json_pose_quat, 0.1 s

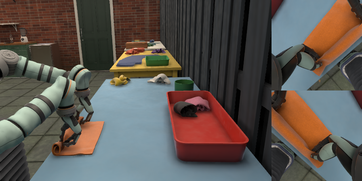R 474 -85 33, -59 -1 -80, 80 0 -59, 4, tips 12 29 104, 18 44 106, 3 45 105. L 473 93 34, -59 1 -81, -81 0 59, 5, tips 13 -33 103, 18 -52 105, 4 -49 105. Base. Camera 780 -773 425, -6 96 -29, 100 5 -4
{"right": {"position": [0.474, -0.085, 0.033], "rotation": [0.218, -0.671, -0.672, 0.225], "gripper": 0.004, "thumb": [0.012, 0.029, 0.104], "index": [0.018, 0.044, 0.106], "middle": [0.003, 0.045, 0.105]}, "left": {"position": [0.473, 0.093, 0.034], "rotation": [0.216, 0.672, -0.673, -0.222], "gripper": 0.005, "thumb": [0.013, -0.033, 0.103], "index": [0.018, -0.052, 0.105], "middle": [0.004, -0.049, 0.105]}, "base": [0.000, 0.000, 0.000]}

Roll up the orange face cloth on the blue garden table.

{"right": {"position": [0.482, -0.085, 0.030], "rotation": [0.263, -0.655, -0.657, 0.266], "gripper": 0.000, "thumb": [0.012, 0.032, 0.104], "index": [0.017, 0.042, 0.105], "middle": [0.003, 0.045, 0.104]}, "left": {"position": [0.482, 0.093, 0.031], "rotation": [0.262, 0.655, -0.658, -0.263], "gripper": 0.000, "thumb": [0.013, -0.041, 0.100], "index": [0.018, -0.049, 0.104], "middle": [0.004, -0.046, 0.104]}}
